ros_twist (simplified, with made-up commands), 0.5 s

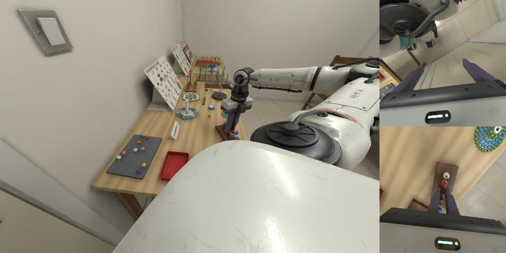R 185 -606 62, 0 1 -100, -66 -75 0, 16. L 195 285 290, 0 0 -100, 0 100 0, 128. Base. Head -60 39. Camera 113 -74 487, 39 -67 -64, -87 -50 0

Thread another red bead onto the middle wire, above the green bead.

right_twist: {linear: {x: 0.000, y: 0.000, z: -0.014}, angular: {x: 0.00, y: 0.00, z: 0.00}}
right_gripper: {position: 0.023}
left_twist: {linear: {x: 0.000, y: 0.000, z: 0.000}, angular: {x: 0.00, y: 0.00, z: 0.00}}
left_gripper: {position: 0.128}
cmd_vel: {linear: {x: 0.000, y: 0.000}, angular: {z: 0.000}}
head: {pan: 0.00, tilt: 0.00}
